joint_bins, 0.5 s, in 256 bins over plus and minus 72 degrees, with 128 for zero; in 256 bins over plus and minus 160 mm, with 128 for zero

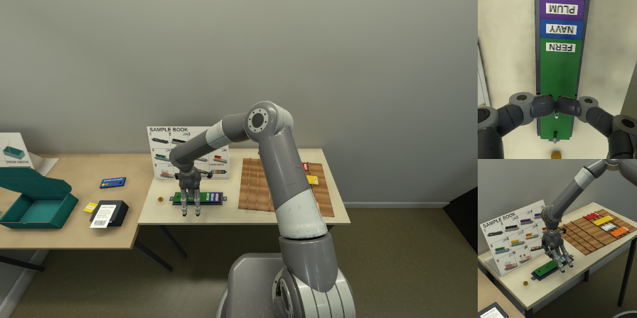R joints -9 61 45 94 142 -58 92, 504 380 69, -1 0 -100, -100 -1 1, 0, tips 0 -15 158, 30 115 165, 0 8 160, -30 116 164. Torso joints 885. Base. Camera 18 158 900, 65 0 -76, 1 -100 0

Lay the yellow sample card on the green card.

150 121 128 144 121 136 117 91 128 112 131 128 133 124 128 148 131 128 134 123 128 128 128 128
